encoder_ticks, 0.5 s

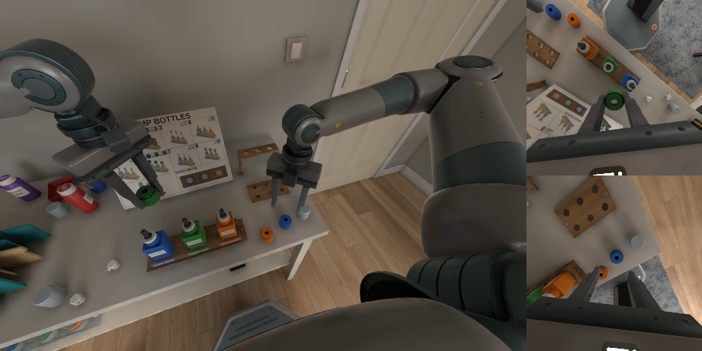R joints 104 49 -104 139 -81 77 -52, 405 -189 927, -11 8 -99, -65 -76 1, 66. L joints 109 39 -89 127 -72 92 134, 476 152 1041, 1 1 -100, -72 69 0, 42. Torso joints 657. Base. Camera 153 -27 1383, 64 -22 -74, -32 -95 1
3232,2602,867,3628,1126,2920,1457,66,3286,2497,1034,3489,1225,3092,3570,42,657,0,0,2048

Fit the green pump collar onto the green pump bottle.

3158,2626,833,3608,1034,2901,1372,66,3267,2406,999,3556,1186,3020,3806,38,658,0,0,2048
